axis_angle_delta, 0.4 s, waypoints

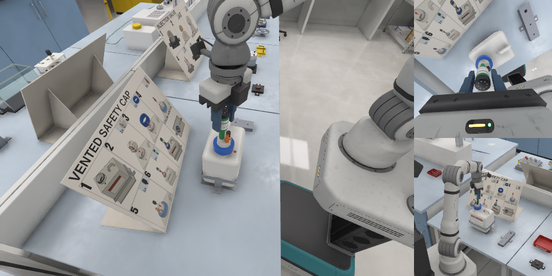R 462 259 261, -1 0 -100, -29 -96 0, 38. Base. Camera 344 571 582, 30 -58 -76, -89 -46 0

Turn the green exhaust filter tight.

position: 0.0 0.0 0.0; rotation: 0.27 -0.74 -0.62 0.1; gripper: 2.3
base: 0.0 0.0 0.0
